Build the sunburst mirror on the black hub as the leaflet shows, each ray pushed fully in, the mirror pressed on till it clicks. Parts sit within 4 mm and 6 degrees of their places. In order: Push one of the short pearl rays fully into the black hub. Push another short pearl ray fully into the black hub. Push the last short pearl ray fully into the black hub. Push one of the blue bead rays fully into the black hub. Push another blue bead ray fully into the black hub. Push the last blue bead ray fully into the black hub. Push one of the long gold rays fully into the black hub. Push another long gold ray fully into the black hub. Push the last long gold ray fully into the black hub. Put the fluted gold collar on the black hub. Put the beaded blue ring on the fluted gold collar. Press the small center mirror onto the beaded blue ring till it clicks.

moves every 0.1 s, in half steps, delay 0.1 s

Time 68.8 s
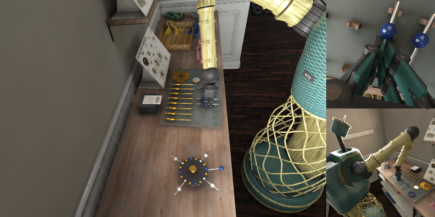C548 R542737465500600500515499599005e546571519

R502454498e524464513
R499434492500504500500e534450516
R489438475500514500500e526456499
R478456452500524500500e507474477
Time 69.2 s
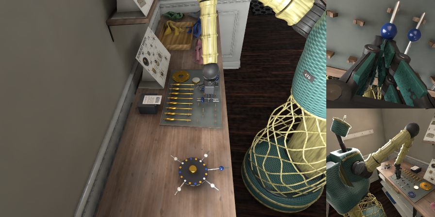C548 R541726464500600500518500598005e552562521

R460478422500538500500e485494447
R447492398500552500500e470506421
R443498382500560500500e464516406
R440498377498564500500e467514401
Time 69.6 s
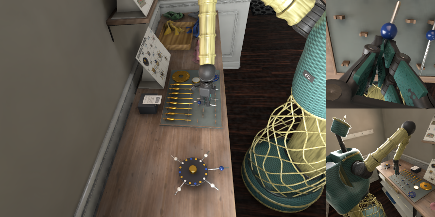C548 R532721446500600501549499587005e547562505

R440500379498564500500e471518401
R440500379498564502500e475520400
R440500381498564502500e481520400
R438500379498562502500e485524399
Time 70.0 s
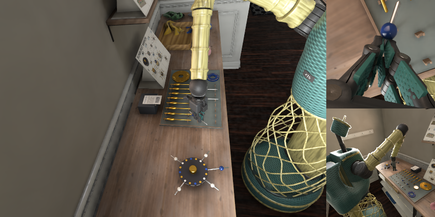C548 R519721419501600501585499553005e541567482

R443508388500558502500e488530403
R451518399498552502500e488534409
R463534430498538502500e489538427
R476548457498524502500e487542447
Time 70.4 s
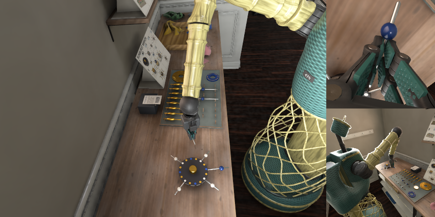C548 R507724395501600501599499514005e538575463

R489550477498510502500
R496542488
R501526494
R501510494
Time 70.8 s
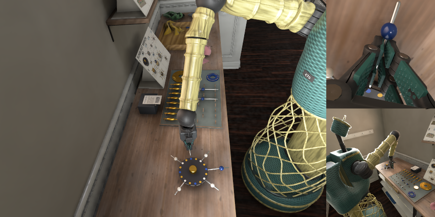C548 R505734390501600501600499507005e536582457

hold
R500502500
hold
R500500500
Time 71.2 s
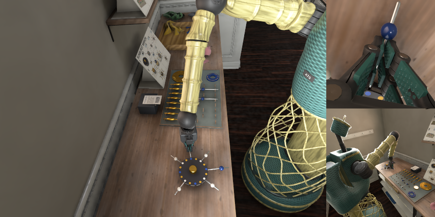C548 R505735390500600501600500507005e536582456

hold
R500498498
R501500494
R502500488
R503500479
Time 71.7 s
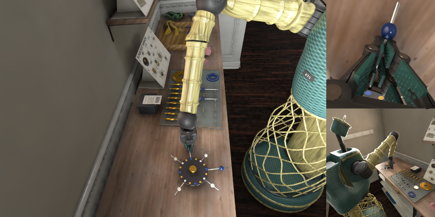C548 R505735388500600501600500507005e536582455

R502498471e500510484
R502500467e500512482
R502500469e500510484
R503500473e502506484
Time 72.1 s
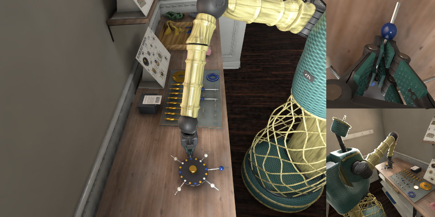C548 R506735382500600501600500507005e536584451

R502500484
R501500494
hold
hold
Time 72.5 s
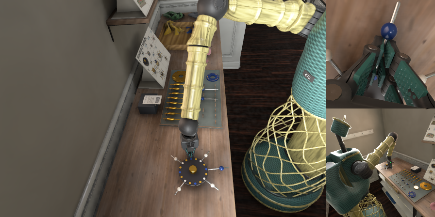C548 R506735380500600501600500507005e537585450

hold
R501500496500500500523
hold
hold
hold
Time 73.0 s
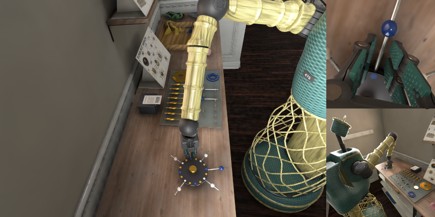C548 R506735380500600501600500507029e537585449

R498494502
R498486502
R500468500
R502446502
